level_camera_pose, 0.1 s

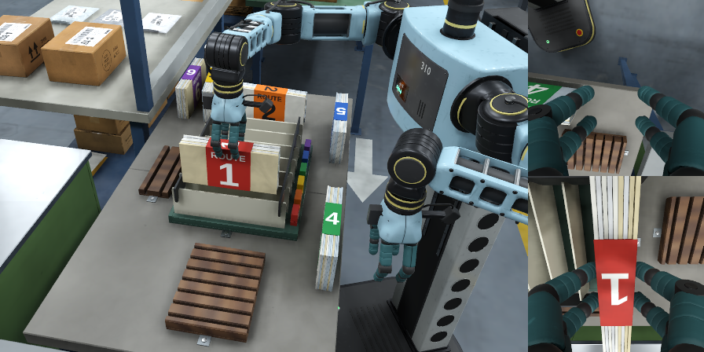R -60 616 875, 0 100 0, -17 0 -99, 31, tips 19 -23 131, 19 24 131, -19 24 131, -19 -24 131. L 226 630 561, 0 100 0, -3 0 -100, 43, tips 19 30 131, 19 -30 131, -19 -29 131, -19 30 132. Base. Camera 811, 2 62 78, 100 -2 0
R485654469500600500483500401031t500500500i500500500m500500500r500500500 L557657390500600500497500400043t500500500i500500500m500500500r500500500 B500500500

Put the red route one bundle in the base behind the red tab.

R485665469500600500482500402015t500507498i500487496m500487496r500512497 Li500499500
